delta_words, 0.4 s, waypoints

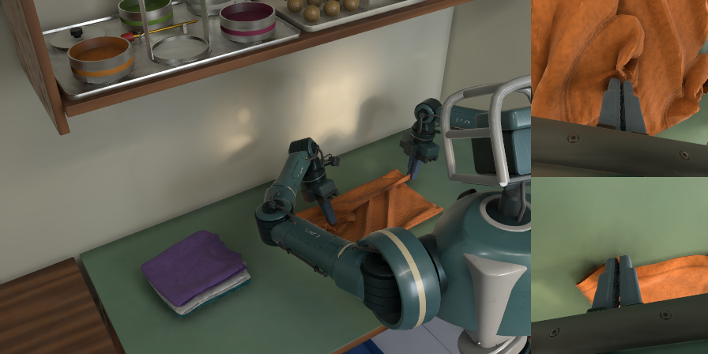R 393 1047 1409, -12 99 -7, 50 0 -87, 4. L 135 1043 1215, 34 91 -25, 45 -39 -80, 2. Base. Camera 1075, -2 59 80, 100 4 0

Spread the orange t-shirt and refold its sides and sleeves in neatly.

R right 0 tipaway 0 open 3 L down 2 near 1 tipaway 0 close 2
